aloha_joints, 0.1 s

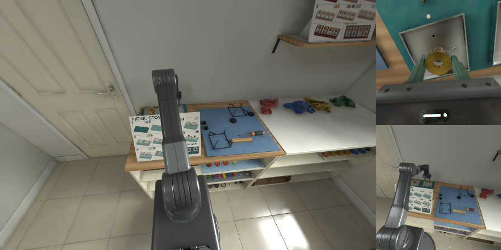R joints -6 69 38 0 72 11, 778 4 110, 0 0 -100, 9 100 0, 52. Torso joints 536. Base. Head -6 46. Camera -86 -8 759, 69 -8 -72, -11 -99 0
[-0.098, 1.212, 0.672, -0.004, 1.255, 0.187, 0.47, 0.536, 0.000, 0.000, 0.000, -0.108, 0.802]

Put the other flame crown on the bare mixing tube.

[-0.098, 1.211, 0.677, -0.004, 1.251, 0.188, 0.38, 0.536, 0.000, 0.000, 0.000, -0.108, 0.802]
